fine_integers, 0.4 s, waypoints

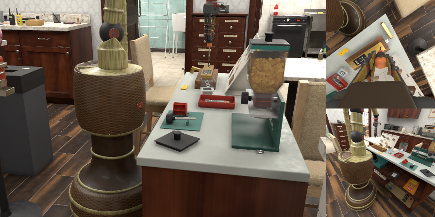R 415 435 1009, 0 0 -100, 22 97 0, 31. Base. Camera 1109 -1416 1241, -45 83 -33, 88 48 0
41515,43505,100940,-3541,-31206,-25,3073,0,0,0

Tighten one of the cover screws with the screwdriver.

41662,43473,100910,-3558,-31210,-38,0,3,0,1
